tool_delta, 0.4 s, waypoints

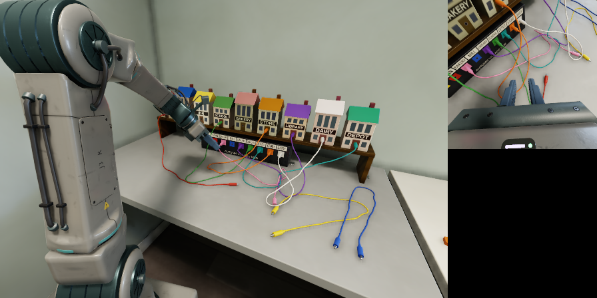R -30 295 657, 63 75 21, 31 0 -95, 24. Base. Camera 430, 0 43 90, 100 -1 0

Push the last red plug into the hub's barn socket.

R486574569485497517500 B500500500
